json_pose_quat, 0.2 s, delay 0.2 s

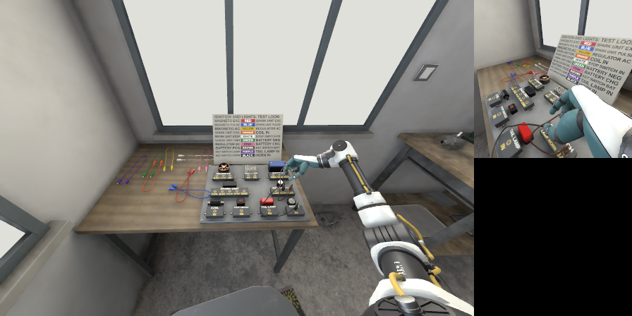R 505 -366 155, -14 63 -77, 94 32 10, 10, tips 15 29 125, 16 65 126, 6 43 74, -10 40 66, -22 39 60. Base. Camera 89 -14 666, 74 -20 -64, -25 -97 1
{"arm": {"position": [0.505, -0.366, 0.155], "rotation": [0.249, -0.532, -0.775, -0.235], "gripper": 0.010, "thumb": [0.015, 0.029, 0.125], "index": [0.016, 0.065, 0.126], "middle": [0.006, 0.043, 0.074], "ring": [-0.010, 0.040, 0.066], "little": [-0.022, 0.039, 0.060]}, "base": [0.000, 0.000, 0.000]}

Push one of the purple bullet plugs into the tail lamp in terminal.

{"arm": {"position": [0.506, -0.364, 0.155], "rotation": [0.249, -0.532, -0.775, -0.234], "thumb": [0.015, 0.030, 0.125], "index": [0.015, 0.065, 0.126], "middle": [0.006, 0.043, 0.073], "little": [-0.021, 0.039, 0.060]}, "base": [0.051, 0.035, 0.139]}
